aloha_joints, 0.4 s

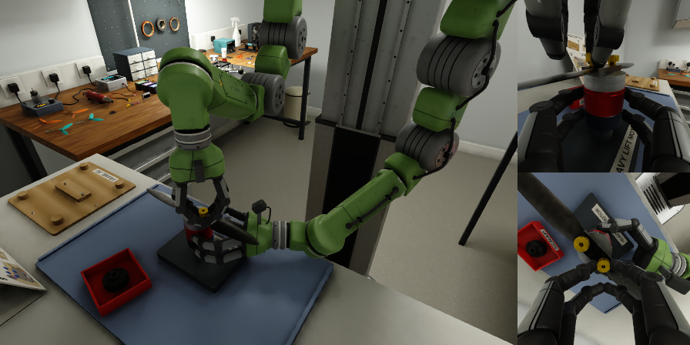R joints -10 -11 51 78 120 152 -12, 481 -117 159, 5 6 -100, -76 65 0, 13, tips 18 -15 147, 18 15 146, -18 6 143, -18 -5 143. L joints -27 2 -12 79 131 -44 -24, 466 -146 85, 51 -86 0, -86 -51 0, 49, tips 18 32 146, 18 -33 146, -18 -34 146, -18 33 146. Torso joints 833. Base. Camera 784 212 549, -69 -46 -56, -56 83 0
[-0.464, 0.041, -0.210, 1.375, 2.278, -0.772, -0.413, 0.39, 0.018, 0.032, 0.146, 0.018, -0.033, 0.146, -0.018, -0.034, 0.146, -0.018, 0.033, 0.146, -0.169, -0.189, 0.892, 1.357, 2.090, 2.651, -0.202, 0.11, 0.018, -0.015, 0.147, 0.018, 0.015, 0.146, -0.018, 0.006, 0.143, -0.018, -0.005, 0.143, 0.833, 0.000, 0.000, 0.000]

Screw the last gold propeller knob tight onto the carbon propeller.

[-0.463, 0.036, -0.208, 1.383, 2.272, -0.769, -0.407, 0.27, 0.018, -0.001, 0.133, 0.017, 0.014, 0.124, -0.019, 0.013, 0.124, -0.018, -0.013, 0.127, -0.177, -0.161, 0.836, 1.409, 1.992, 2.675, 0.677, 0.00, 0.018, 0.002, 0.140, 0.018, -0.009, 0.135, -0.018, -0.007, 0.136, -0.018, 0.007, 0.137, 0.831, 0.000, 0.000, 0.000]
